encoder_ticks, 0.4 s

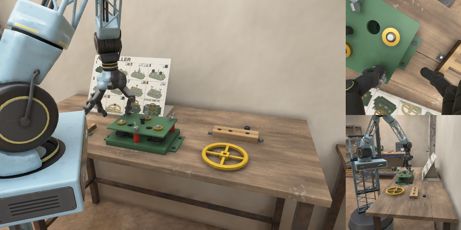R joints -29 30 43 126 -38 36 -70, 273 463 103, 1 1 -100, -98 17 -1, 74, tips 0 -51 175, 30 122 159, 0 46 178, -30 124 157. Torso joints 497. Base. Camera 244 -537 510, 24 88 -40, 96 -27 -1
1717,2394,2542,3486,1621,2456,1250,74,0,-51,175,30,122,159,0,46,178,-30,124,157,497,0,0,2048

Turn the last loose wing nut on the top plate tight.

1666,2433,2535,3418,1620,2496,1271,72,0,-49,175,30,126,156,0,46,178,-30,124,157,497,0,0,2048
